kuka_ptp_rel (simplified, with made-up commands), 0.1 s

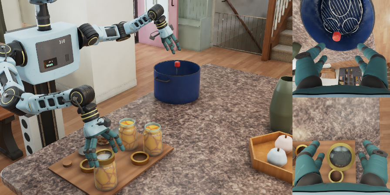R joints 63 24 -42 63 40 -82 112, 695 -243 143, 45 -1 -89, -2 -100 0, 103, tips 19 -60 131, 19 60 131, -19 55 133, -19 -54 133. L joints 144 105 -115 111 -113 103 149, 387 566 270, 30 30 -91, -84 54 -9, 75, tips 19 46 131, 19 -46 131, -19 -46 131, -19 46 131. Torso joints 794. Base. Camera 1426 -877 808, -59 69 -42, 76 64 -2

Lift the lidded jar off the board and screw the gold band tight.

R: PTP_REL {A1 -1.17, A2 1.06, A3 0.70, A4 1.65, A5 0.95, A6 0.88, A7 -0.97}
R: GRIP(104.0)
L: PTP_REL {A1 0.01, A2 -0.02, A3 0.00, A4 0.05, A5 0.01, A6 0.03, A7 0.05}
